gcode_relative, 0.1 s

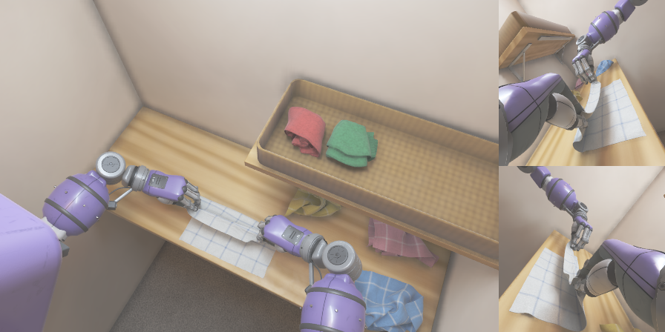R 493 -76 866, 8 47 -88, 14 87 47, 0, tips 16 45 124, 22 54 127, 5 46 124, -12 47 122. L 487 127 866, 12 -46 -88, -22 85 -48, 0, tips 12 -41 125, 17 -52 126, 3 -51 126, -13 -47 122. Base. Camera 232 -213 1748, 42 26 -87, 44 -90 -5

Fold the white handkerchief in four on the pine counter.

T1 G91 G1 X-5.4 Y-0.2 Z-4.9 A-0.5 B-0.1 C0.0 S0.5
T2 G91 G1 X-5.9 Y-0.5 Z-4.6 A0.5 B0.2 C0.0 S0.0
